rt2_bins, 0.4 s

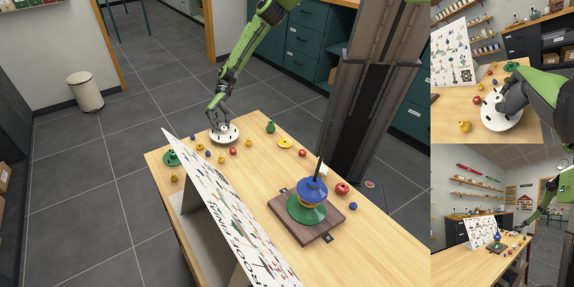R 287 -533 819, 57 51 -64, 67 -74 0, 9, tips 15 29 124, 17 62 125, 7 44 65, -10 42 57. Camera 975 -286 1403, -68 -28 -67, -31 95 -8

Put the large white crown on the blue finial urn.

0 147 132 143 131 130 131 255 128 128 128 128 128 128 128 129 128 128 129 127
